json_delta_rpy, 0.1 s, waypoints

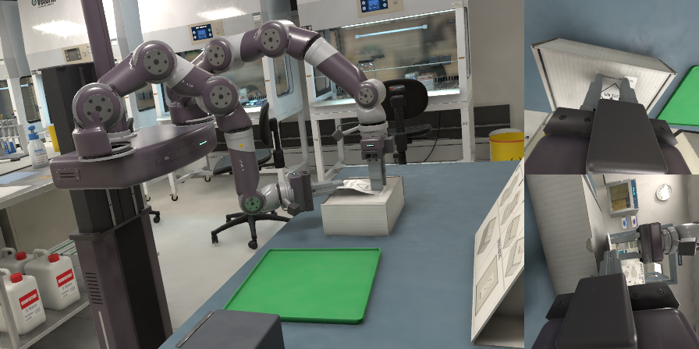R 488 136 101, 86 50 0, 0 1 100, 0. L 585 156 99, 0 0 -100, 1 -100 0, 34. Base. Camera 881 -1087 461, -43 87 -23, 90 41 -14

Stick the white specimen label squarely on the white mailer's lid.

{"right": {"position": {"x": 0.1, "y": -0.1, "z": 0.0}}, "left": {"position": {"x": -0.5, "y": 0.4, "z": -10.2}, "rotation": {"roll": 0.0, "pitch": -0.1, "yaw": 0.0}}, "base": {"forward": -0.4, "left": -0.7, "turn_left": 0.0}}
